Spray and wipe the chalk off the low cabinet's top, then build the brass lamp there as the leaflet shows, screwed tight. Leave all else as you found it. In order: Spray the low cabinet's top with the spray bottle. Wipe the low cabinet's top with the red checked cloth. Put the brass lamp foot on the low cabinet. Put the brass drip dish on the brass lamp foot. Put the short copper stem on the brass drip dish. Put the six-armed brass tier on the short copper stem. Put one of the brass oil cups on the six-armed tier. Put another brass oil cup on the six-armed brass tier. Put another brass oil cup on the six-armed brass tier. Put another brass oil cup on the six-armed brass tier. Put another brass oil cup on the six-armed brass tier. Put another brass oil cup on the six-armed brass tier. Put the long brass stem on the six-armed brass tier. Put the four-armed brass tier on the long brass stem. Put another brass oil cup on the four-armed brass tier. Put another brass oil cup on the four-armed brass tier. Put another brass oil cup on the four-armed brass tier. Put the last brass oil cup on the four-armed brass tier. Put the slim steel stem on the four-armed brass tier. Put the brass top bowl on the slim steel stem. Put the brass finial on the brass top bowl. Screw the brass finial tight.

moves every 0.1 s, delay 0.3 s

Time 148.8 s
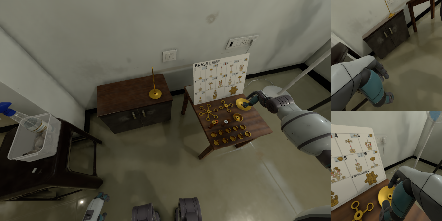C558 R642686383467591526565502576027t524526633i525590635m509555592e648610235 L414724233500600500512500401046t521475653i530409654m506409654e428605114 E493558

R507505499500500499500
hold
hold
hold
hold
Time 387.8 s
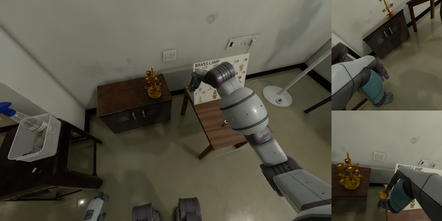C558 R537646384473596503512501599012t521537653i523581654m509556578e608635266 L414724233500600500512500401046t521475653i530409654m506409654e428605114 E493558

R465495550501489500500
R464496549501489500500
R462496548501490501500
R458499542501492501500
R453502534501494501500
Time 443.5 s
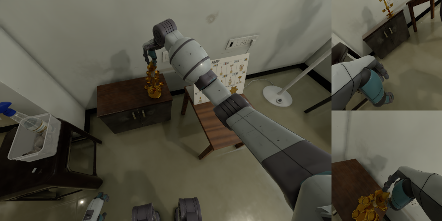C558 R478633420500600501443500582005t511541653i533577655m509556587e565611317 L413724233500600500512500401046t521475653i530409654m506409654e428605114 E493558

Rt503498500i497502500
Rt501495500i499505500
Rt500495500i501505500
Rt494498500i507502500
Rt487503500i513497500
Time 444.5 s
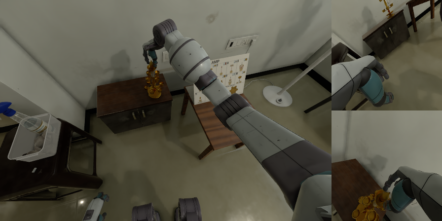C558 R478633420500600501443500582013t509536654i536582655m509556587e565611317 L413724233500600500512500401046t521475653i530409654m506409654e428605114 E493558

Rt510507500i494492498
Rt510505500
Rt510505499i494493497
Rt512505499i494493497
Rt513506498i493493497
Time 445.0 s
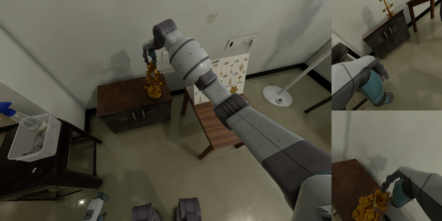C558 R478633420500600501443500582000t506546653i539573654m509556587e565611317 L413724233500600500512500401046t521475653i530409654m506409654e428605114 E493558

Rt513507498i492493497
Rt513508497i492492497
Rt512509497i493491497
Rt510511497i495490497
Rt504499500i497501500
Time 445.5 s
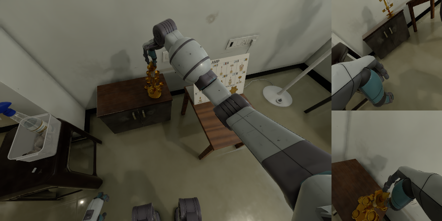C558 R478633420500600501443500582006t513540653i532578655m509556587e565611317 L413724233500600500512500401046t521475653i530409654m506409654e428605114 E493558

Rt502496500i499504500
Rt501495499i500505499
Rt496497499i504503499
Rt489501500i511499500
Rt484506500i516494500
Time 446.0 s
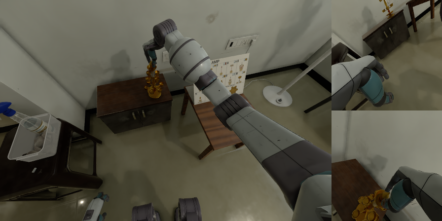C558 R478633420500600501443500582013t521536654i523582655m509556587e565611317 L413724233500600500512500401046t521475653i530409654m506409654e428605114 E493558

Rt484509500i515491500
Rt492510500i508491500
R500501500t501511500i500490499
Rt508512499i494488498
Rt509511499i493489497
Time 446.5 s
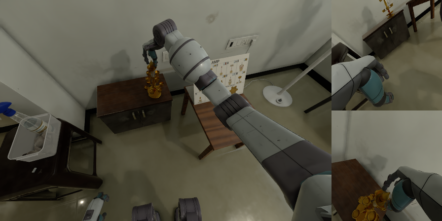C558 R478633420500600501443500582010t506538653i539579654m509556587e565611317 L413724233500600500512500401046t521475653i530409654m506409654e428605114 E493558

Rt510506500i494493498
Rt511505499
Rt512505499i494494497
Rt512506498i493494497
Rt513506497i492493496
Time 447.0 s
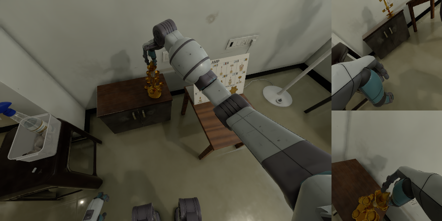C558 R478633420500600501443500582000t505546653i539572655m509556587e565611317 L413724233500600500512500401046t521475653i530409654m506409654e428605114 E493558

Rt513508497i492492497
Rt513509497i493491497
Rt512511497i495490497
hold
R500499499t502497500i498503500
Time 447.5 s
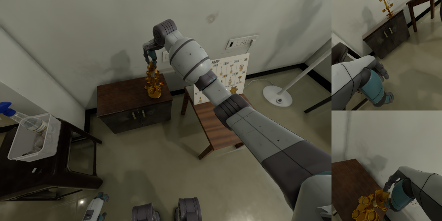C558 R478633420500600501443500582008t514539653i530579655m509556587e565611317 L414724233500600500512500401046t521475653i530409654m506409654e428605114 E493558

Rt500495500i499505500
Rt498495500i502504500
Rt492498500i508501500
Rt485504500i514496500
Rt483509499i516492499
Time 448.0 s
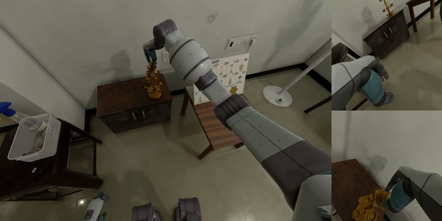C558 R478633420500600501443500582014t522535654i523583655m509556587e565611316 L413724233500600500512500401046t521475653i530409654m506409654e428605114 E493558

Rt488510499i511491499
Rt498510499i503491499
Rt506511499i496489498
Rt510512499i493488497
Rt510506500i495492498
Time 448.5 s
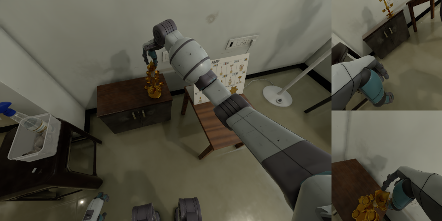C558 R478633420500600501443500582006t504540653i541577654m509556587e565611317 L413724233500600500512500401046t521475653i530409654m506409654e428605114 E493558

Ri495493498
Rt510505499i494494497
Rt510505499i493494497
Rt512505498i493493497
Rt513506498i493492497
